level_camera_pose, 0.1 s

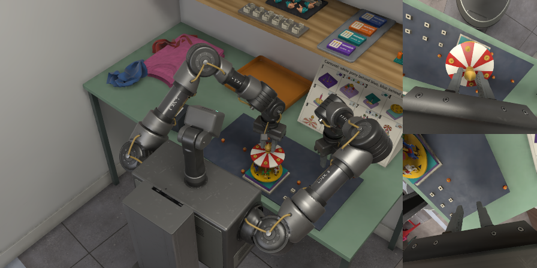R 393 1408 1224, 0 100 0, 89 0 45, 31. L 182 1388 1290, -1 100 0, -85 0 53, 32. Base. Camera 1566, -3 71 70, 100 5 0
R598852556500600500589500545031 L546847572499600500415500553032 B500500500

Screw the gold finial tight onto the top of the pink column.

L546847572499600500400499510032
